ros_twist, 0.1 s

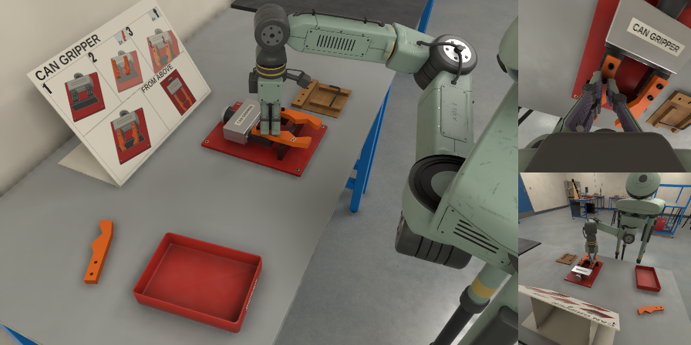R 655 -117 82, 0 0 -100, 57 -82 0, 8. Base. Camera 185 507 712, 44 -55 -71, -79 -62 -2

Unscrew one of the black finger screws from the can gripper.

twist: {linear: {x: 0.011, y: -0.002, z: 0.001}, angular: {x: -0.02, y: -0.04, z: 2.21}}
gripper: {position: 0.006}
cmd_vel: {linear: {x: 0.000, y: 0.000}, angular: {z: 0.00}}
